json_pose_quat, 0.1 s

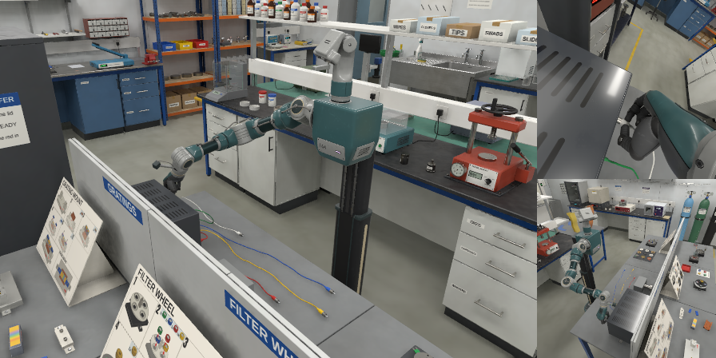R 517 -506 106, 19 16 -97, -12 -97 -19, 0, tips 19 35 107, 19 55 109, 7 45 62, -10 44 56, -22 42 50. Base. Camera 1210 961 946, -59 -69 -42, -77 64 1
{"arm": {"position": [0.517, -0.506, 0.106], "rotation": [0.089, -0.989, 0.068, -0.092], "gripper": 0.000, "thumb": [0.019, 0.035, 0.107], "index": [0.019, 0.055, 0.109], "middle": [0.007, 0.045, 0.062], "ring": [-0.010, 0.044, 0.056], "little": [-0.022, 0.042, 0.050]}, "base": [0.000, 0.000, 0.000]}

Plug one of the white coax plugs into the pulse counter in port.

{"arm": {"position": [0.521, -0.505, 0.106], "thumb": [0.020, 0.048, 0.100], "index": [0.021, 0.043, 0.101], "middle": [0.007, 0.045, 0.063], "ring": [-0.010, 0.044, 0.055]}}
